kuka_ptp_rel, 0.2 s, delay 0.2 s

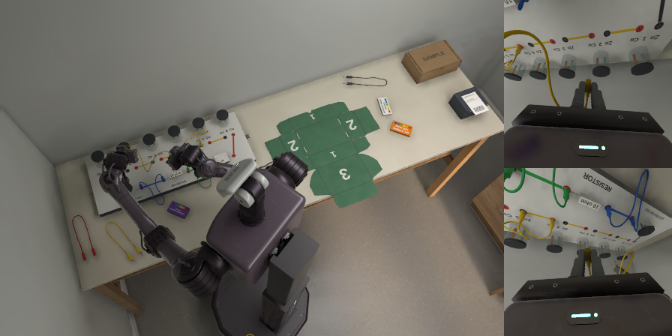R joints 15 15 -35 114 30 -84 8, 560 -106 1044, 64 0 -77, 0 100 0, 11. L joints 48 -5 -8 56 -51 -58 19, 719 -6 1045, 45 -45 -77, 71 71 0, 11. Torso joints 837. Base. Camera -229 355 2612, 28 -35 -89, -78 -62 0

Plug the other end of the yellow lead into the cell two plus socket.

R: GRIP(0.0)
L: PTP_REL {A1 -0.99, A2 0.58, A3 -1.64, A4 -1.20, A5 2.42, A6 2.43, A7 -1.67}
L: GRIP(0.0)
